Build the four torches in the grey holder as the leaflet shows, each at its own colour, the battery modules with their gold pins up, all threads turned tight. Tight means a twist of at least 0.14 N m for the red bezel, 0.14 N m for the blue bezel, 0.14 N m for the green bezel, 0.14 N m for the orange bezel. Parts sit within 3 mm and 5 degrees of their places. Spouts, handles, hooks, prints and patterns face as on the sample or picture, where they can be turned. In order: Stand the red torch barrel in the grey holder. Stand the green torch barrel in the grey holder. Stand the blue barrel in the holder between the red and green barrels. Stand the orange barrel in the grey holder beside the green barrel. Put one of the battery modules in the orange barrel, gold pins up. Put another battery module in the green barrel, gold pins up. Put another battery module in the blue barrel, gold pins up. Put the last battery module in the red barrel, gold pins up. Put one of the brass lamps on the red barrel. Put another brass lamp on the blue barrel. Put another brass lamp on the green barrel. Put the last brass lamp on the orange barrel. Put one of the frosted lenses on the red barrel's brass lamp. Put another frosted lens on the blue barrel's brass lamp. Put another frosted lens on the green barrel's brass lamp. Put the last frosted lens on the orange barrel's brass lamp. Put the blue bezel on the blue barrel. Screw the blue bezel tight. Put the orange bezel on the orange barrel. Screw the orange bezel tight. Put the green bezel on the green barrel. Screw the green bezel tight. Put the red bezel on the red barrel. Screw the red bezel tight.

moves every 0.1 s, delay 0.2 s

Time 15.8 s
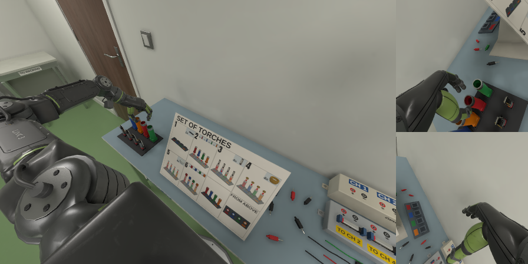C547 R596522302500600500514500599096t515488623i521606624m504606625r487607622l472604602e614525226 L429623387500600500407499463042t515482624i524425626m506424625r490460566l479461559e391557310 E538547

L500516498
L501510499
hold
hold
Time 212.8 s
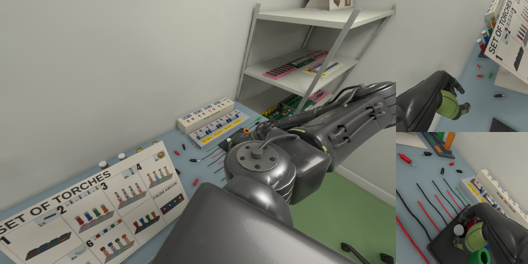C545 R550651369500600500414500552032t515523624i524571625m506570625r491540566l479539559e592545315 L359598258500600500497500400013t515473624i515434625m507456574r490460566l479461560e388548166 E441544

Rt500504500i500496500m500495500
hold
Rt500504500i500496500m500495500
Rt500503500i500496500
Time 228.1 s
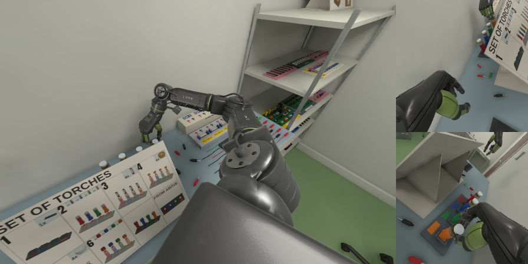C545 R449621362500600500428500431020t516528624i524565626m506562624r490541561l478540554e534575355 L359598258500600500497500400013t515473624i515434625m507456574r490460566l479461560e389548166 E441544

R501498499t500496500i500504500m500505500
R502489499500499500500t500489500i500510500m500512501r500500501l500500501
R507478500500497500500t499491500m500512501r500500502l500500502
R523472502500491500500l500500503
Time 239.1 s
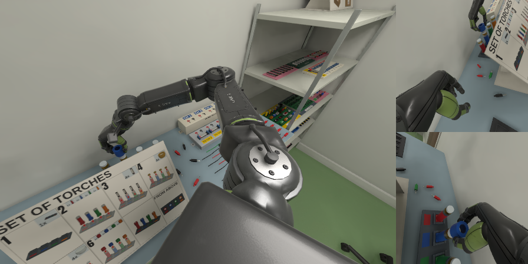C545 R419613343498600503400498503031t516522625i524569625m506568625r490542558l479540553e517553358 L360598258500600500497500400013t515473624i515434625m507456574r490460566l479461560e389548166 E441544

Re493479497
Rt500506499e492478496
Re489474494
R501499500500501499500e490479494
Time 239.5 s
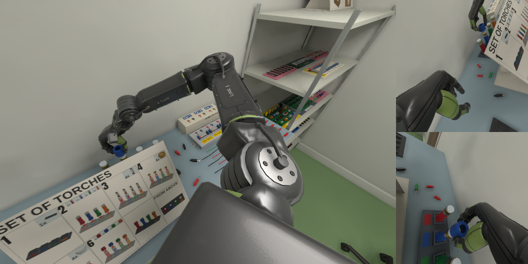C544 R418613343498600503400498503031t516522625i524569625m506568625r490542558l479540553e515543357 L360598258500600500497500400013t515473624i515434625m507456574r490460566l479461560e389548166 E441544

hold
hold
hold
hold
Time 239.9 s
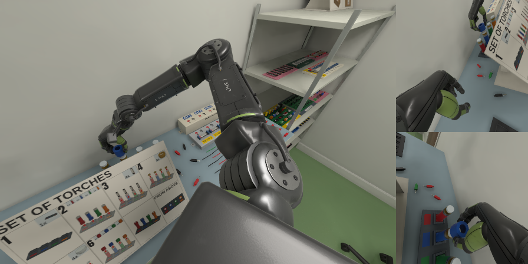C544 R418613343499600503400499504031t516522625i524569625m506568625r490542558l479540553e512535355 L360598258500600500497500400013t515473624i515434625m507456574r490460566l479461560e389548166 E441544

R501506500498500500500e499509502
R501513500497500499500e497516503
R501516500e499520504
R501515500e498519503
R501514499
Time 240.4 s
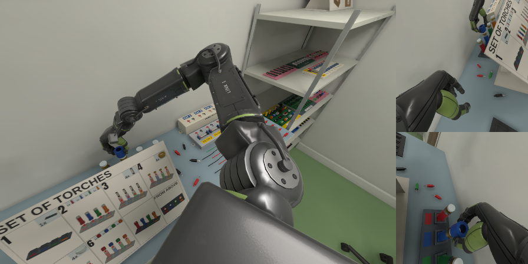C544 R418616343500600501400500504031t516522625i524569625m506568625r490542558l479540553e512538356 L360598258500600500497500400013t515473624i515434625m507456574r490460566l479461560e389548166 E441544

R501511499
R501506499
hold
hold
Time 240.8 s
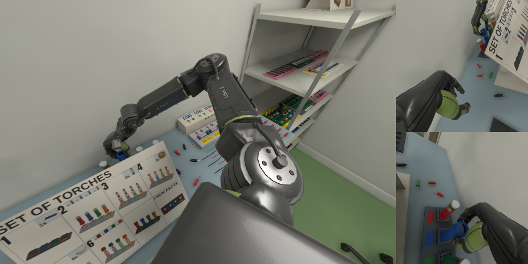C545 R419623343500600500400500504031t516522625i524569625m506568625r490542558l479540553e512544357 L360598258500600500497500400013t515473624i515434625m507456574r490460566l479461560e389548166 E441544

Rt499508498
Rl500501500
R501500499500501500500r500501499
R501500499500511500500t500507499i500496500
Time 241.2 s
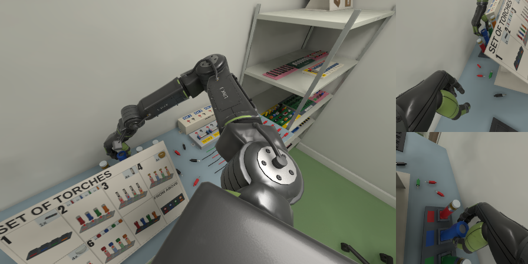C544 R418623343500600501400500504031t515522624i524569625m506568625r490542558l479540553e511544357 L360598258500600500497500400013t515473624i515434625m507456574r490460566l479461560e389548166 E441544

R501500499500524500500t500509499i500495500m500497499
R501499499501536500500t501510498i500495499m500496498r500500499l500500499e489510499
R501499499501544500500m500496499
R501499500501549500500t502507499i499497499m500497499
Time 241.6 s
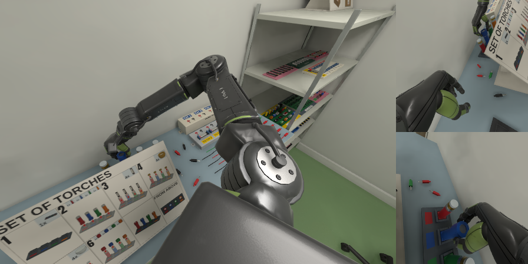C544 R419623343500600500402500521030t514523624i524568626m506568625r490543558l478541553e511545357 L360598258500600500497500400013t515473624i515434625m507456574r490460566l479461560e389548166 E441544

R502499500501552500500
R502500499501553500500t502506499r500500501
R502500499501553500500t502507499l501500501
R502500499501552500500t502508499i499496499
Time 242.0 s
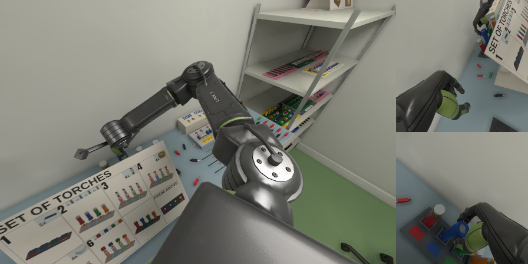C544 R419623343500600500440500580031t514523624i524569626m506568624r490542557l478541552e500548355 L360597258500600500497500400013t515473624i515434625m507456574r490460566l479461560e389548166 E441544

R501500499501553500500
R501500500500552499500e463508478
R501501500500552499500r500500499e464496475 Le499499503
R501500500501545500500l500500499e469491476
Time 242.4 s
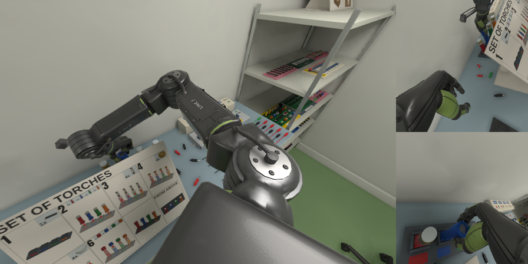C544 R419623342500600500516500599031t515522624i524568626m506568624r490542558l479541553e483553347 L360598258500600500497500400013t515473624i515434625m507456574r490460566l479461560e390548166 E441544

R501500500501535500500e478498482
R501499501500521500500t502509498
R501500501500508500500t502508499
Rt502506499i500497500m500498500l500500501
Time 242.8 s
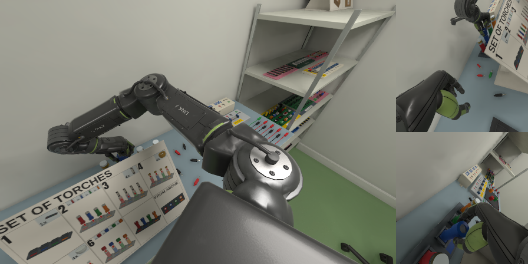C544 R419624342500600500574500567030t515522624i524568625m506568624r490542557l478541552e471551339 L360598258500600500497500400013t515473624i515434625m507456574r490460566l479461560e390548166 E441544

Rt502507499i500496500r500500501
Rm500497499
Rt501503499i499498499m500499499
R501500501500498500500t500499500i499501500m500501500r500500499l500500499
R502500501500494501500t500497500i500503500m500503500
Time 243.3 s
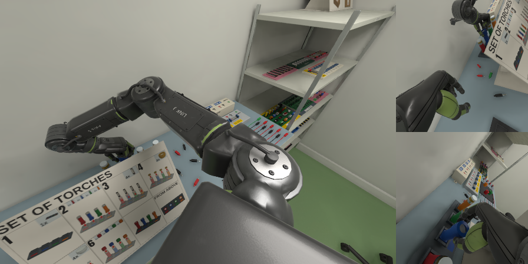C544 R419624342501600500579499561031t515523624i524568626m506568625r490542558l478541553e469552338 L360598258500600500497500400013t515473624i515434625m507456574r490460566l479461560e390548166 E441544

R502499501500488501500t500496500i500505500m500505500
R502499501500475500500t500495500i500506499m500505500r500500502l501499502e508489506
R503499501499461500500t500498500r500499504l501498503
R502498501499454500500i500502500m500502501l501499505
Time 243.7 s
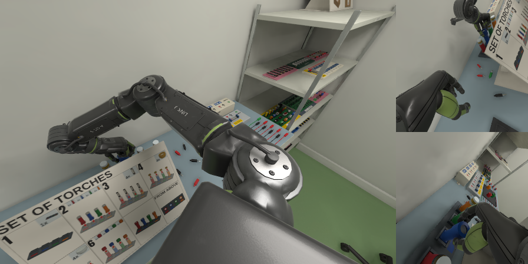C544 R419625342500600500573500568037t515519624i524572626m506571624r490542557l478541552e471551339 L360598258500600500497500400013t515473624i515434625m507456574r490460566l479461560e390548166 E441544

R502498501500453500500
R501498501500452500500r500500502l500500503
R500499501499453500500
R500499501499453500500r500500502l500500502
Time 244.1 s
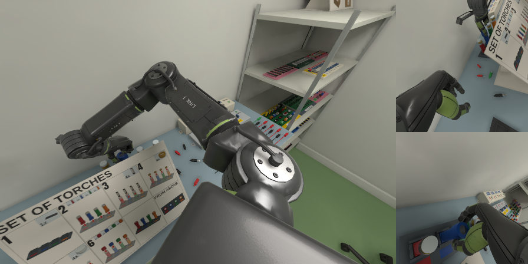C544 R419624343500600500516499599043t515517624i524576625m506575625r490541561l479539557e480544345 L360598258500600500497500400013t515473624i515434625m507456574r490460566l479461560e390548166 E441544

R500498500499453501500r499500502
R500498499499452501500t500501500e540505516
R499499500499453500500r500500502
R499499500499455500500
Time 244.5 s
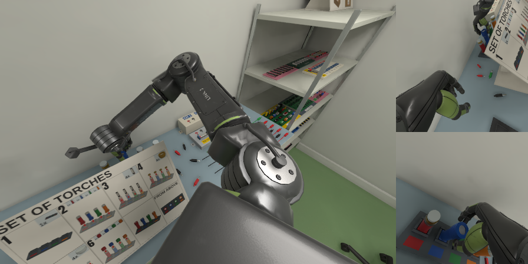C544 R419624343500600500446500584043t515517624i524576626m506575625r490541564l479539559e495541352 L360598258500600500497500400013t515473624i515434625m507456574r490460566l479461560e390548166 E441544

R500499500499460500500r500499501
R500499500499465500500r500499501
R499499500499473501500e506499501
R500498499500482501500
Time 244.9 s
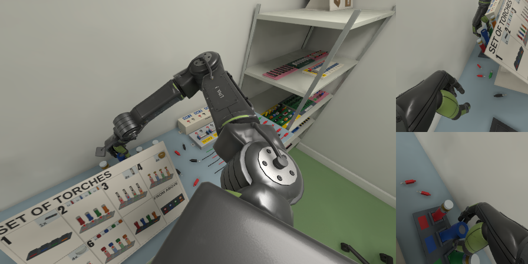C545 R418624343501600500405501532042t515518624i524576626m506575625r490541566l478539559e508542356 L360598258500600500497500400013t515473624i515434625m507456574r490460566l479461560e389548166 E441544

R501499499500491500500
R500498499500497500500
R501499499
hold
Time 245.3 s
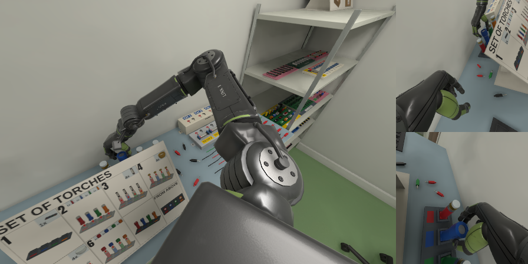C545 R418623343500600500400500503042t515518624i524576626m506575625r490540566l479539559e510541356 L360598258500600500497500400013t515473624i515434625m507456574r490460566l479461560e389548166 E441544

Rt500505500i500494500m500495500
Re501506501
Rt500505500i500495500m500495500
Rt500501500m500499500e501507501
Rt501513497i499493498m500495498r500500498l500500499
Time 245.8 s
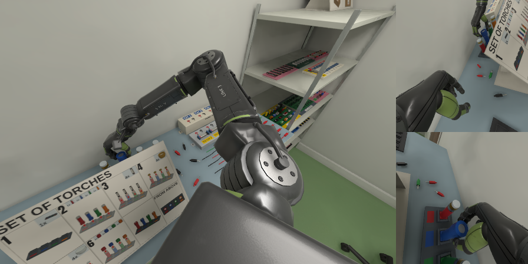C544 R418623343500600500400500503035t515521624i524571626m506572625r490540566l479539559e510542356 L360598258500600500497500400013t515473624i515434625m507456574r490460566l479461560e389548166 E441544

Rt502523494i498488497m500490496r500500497l501500497
R501499499500504500500t502523494r500500497
R501499499500514500500t503520495i498487497m500492498r500500497l501501497
R501499499500524500500t503514497i499490498m500495499r500500497e498509501
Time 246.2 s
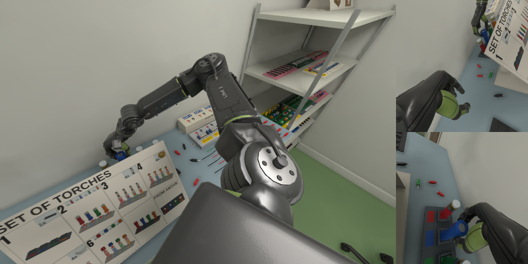C545 R418623343500600500400500503029t514524624i524570625m506567624r490540564l479539558e511543357 L360597258500600500497500400013t515473624i515434625m507456574r490460566l479461560e389548166 E441544

R501499499501535500500t502509499i499493499m500497500r500500497l500500498e493519501
R501499500501544500500t502508499m500498500r500500497l500500498
R502499500501548501500t502506499i499495499m500499500l500500498
R502499500501549501500t502506499m499500500r500501498l500501498
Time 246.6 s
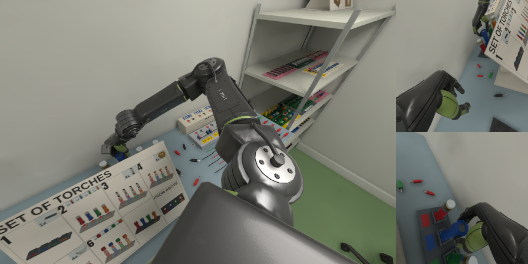C544 R418624343501600500407501536029t514524624i524570626m507567625r490540561l479540555e510548357 L360598258500600500497500400013t515473624i515434625m507456574r490460566l479461560e389548166 E441544

R502500499501549500500t502505499i500496499l500501499e459502487
R503500499501549499500t502504499i500497499m500501500r500502500l500500501
R503500499501549499500t502503499r500501502e458502481
R503500499501549499500l500499502
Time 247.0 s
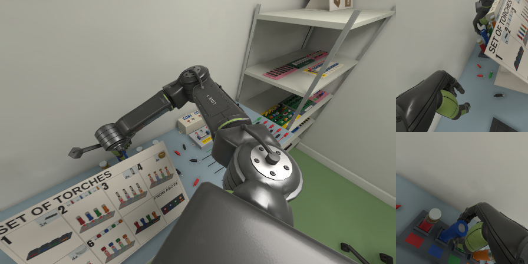C544 R419624343499600500455500589030t514523624i524569626m506567625r490541558l478541552e496551354 L360598258500600500497500400013t515473624i515434625m507456574r490460566l479461560e389548166 E441544

R502499499501549499500t503507499i499495499m500498499
R502500498500548499500t503512498i499493499m500496499r499500499l501500500e468504479 Le499501502
R502500497500548500500t503516497i499492498m500495498r499501498l501501498e468492476
R502499498501546500500r500501497e472493477 Le500496501
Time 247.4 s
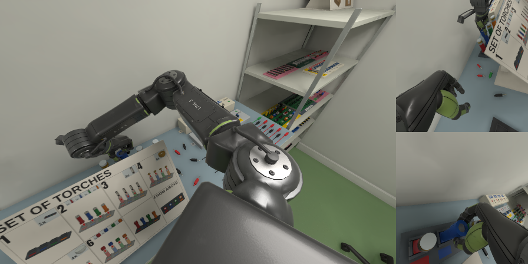C544 R420623343500600500527500596031t514522624i524569625m506568625r490542560l478540554e481552346 L360597258500600500497500400013t515473624i515434625m507456574r490460566l479461560e390547166 E441544

R501499499501539500500t502513497i498491498m500496499l500501498e479497481
R501499500500528500500t502511498i498493499m500497500r500501498
R501499500500514500500t502508499i499494499m500498500l500501499
R502499500500504500500t502506499i499495499m500499499
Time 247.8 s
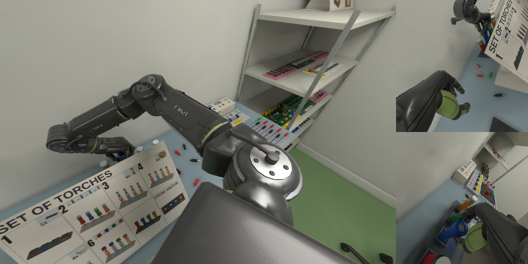C544 R420624342500600501581500558029t515524624i524569625m506567624r490542557l479541552e470551338 L360598258500600500497500400013t515473624i515434625m507456574r490460566l479461560e390547166 E441544

Rt502505499m500500499r500499501l500499501
Rt502504499i499496499r500499502l501499502
Rt501503499i500497499l500499501
Rt500501500i500499500r500501499l500501499
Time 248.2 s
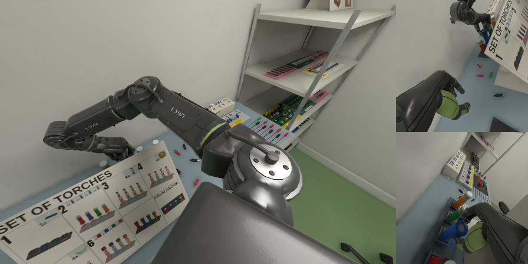C544 R420624342500600500588500547030t515523624i524570626m506567624r490543557l478542552e468551336 L360598258500600500497500400013t515473624i515434625m507456574r490460566l479461560e390547166 E441544

R502499501500498500500t500499500i500501500m500501500
R502499501500492500500t500497500i500504500m500504500
R502499500500484500500t500495500i500506500m500507501
R502499501499470500500m500506501r500500503l501498503
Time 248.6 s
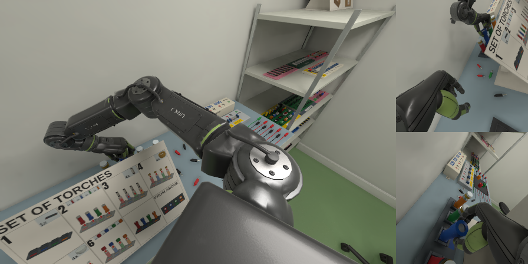C544 R420624342500600500588500548032t514521624i524570626m506567624r490543557l478542552e468551336 L360598258500600500497500400013t515473624i515434625m507456574r490460566l479461560e390547166 E441544

R501499502499459500500t501498500r500498506l500499503
R501499501500455501500t501501500m500502500r500499504l500498505
R502499501500454501500r499500503l500500503e521483514
R501498501499454500500t500501500r500500502l500500503
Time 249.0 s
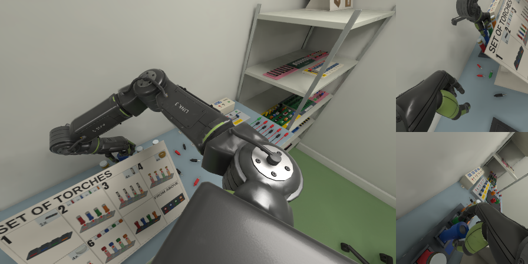C544 R420624342500600500560500580043t514517624i524576626m506574625r490542560l478541554e473547340 L360598258500600500497500400013t515473624i515434625m507456574r490460566l479461560e390547166 E441544

R500498501499454500500r500500502
R500499501499453500500r500500502
R500499500499453500500r500500502e537502519
R499498500500454500500r500499501l501499501
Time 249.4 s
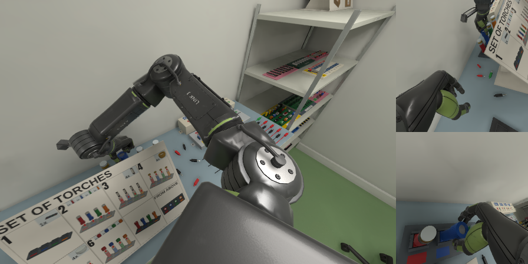C544 R419624343500600500493500600043t515518624i524576626m506575625r490542563l478540558e484541347 L360598258500600500497500400013t515473624i515434625m507456574r490460566l479461560e390547166 E441544

R499499500499454500500r500499501e539508516
R499499500499454500500e538511514
R500499500499456501500r500499501l500500501
R500499500499464501500e520506505
